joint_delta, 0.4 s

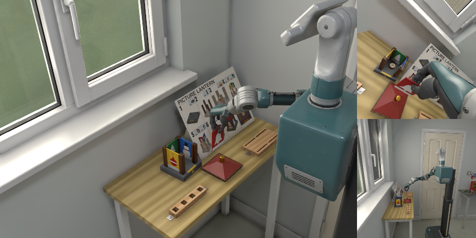R joints 22 55 -37 115 25 -65 50, 527 -232 209, 9 0 -100, 100 -5 9, 0, tips 15 38 123, 23 52 125, 7 51 125, -10 43 56, -22 42 51. Torso joints 825. Base. Camera -240 871 1192, 54 -62 -57, -77 -64 -5

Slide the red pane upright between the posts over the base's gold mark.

R631356444407477419469501t502514494i499494497m499493496r500500500l500500500
